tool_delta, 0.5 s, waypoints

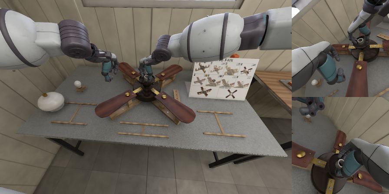R 3 424 558, 0 100 1, -53 0 85, 43, tips 22 26 153, 34 90 154, 9 90 154. L -177 348 459, 0 100 0, -19 0 -98, 16, tips 24 -32 133, 26 -83 135, 9 -54 93. Base. Camera 622, 0 75 67, 100 0 0

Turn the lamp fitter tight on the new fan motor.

R495500499499501441499t500500500i500500500m500500500 L500500499500500500499t500500500i500501500m500500500 B500500500
